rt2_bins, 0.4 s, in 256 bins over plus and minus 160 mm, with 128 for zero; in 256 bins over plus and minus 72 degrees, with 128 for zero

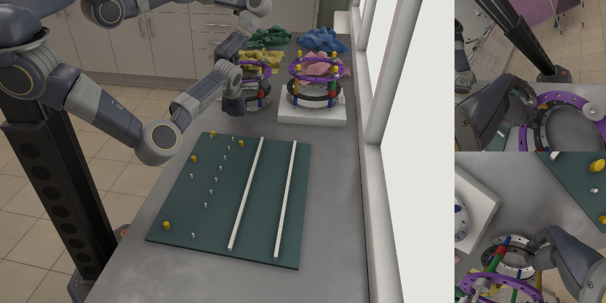R 496 211 52, 12 94 -31, -4 -31 -95, 0, tips 14 39 124, 23 53 125, 6 53 126, -10 43 56, -22 42 51. L 443 245 136, 1 0 -100, 88 48 1, 18, tips 16 -28 124, 24 -62 126, 6 -61 125, -10 -42 58, -22 -41 53. Base. Camera 548 -823 641, -9 78 -62, 100 8 -4

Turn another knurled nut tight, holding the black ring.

0 128 128 128 128 128 128 255 128 128 128 128 128 128 128 128 128 128 128 128 128 128 128 128 128 128 128 128 108 245 128 128 128 128 128 128 128 128 128 128 128 128 128 128 128 128 128 128
